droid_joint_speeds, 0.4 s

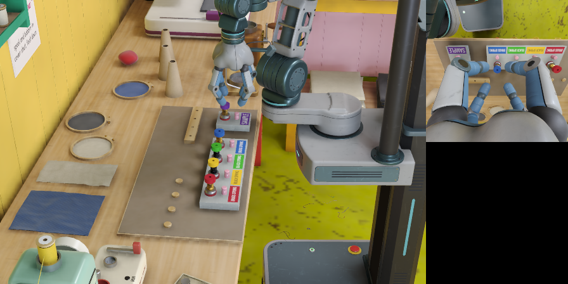R joints 4 -51 -26 119 0 87 8, 364 140 192, 0 0 -100, 77 64 0, 50, tips 0 -34 157, 34 0 157, 0 35 158, -34 0 158. Torso joints 530. Base. Camera 366 1797 1096, 3 -84 -54, -100 -2 -1

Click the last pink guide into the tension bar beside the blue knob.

done
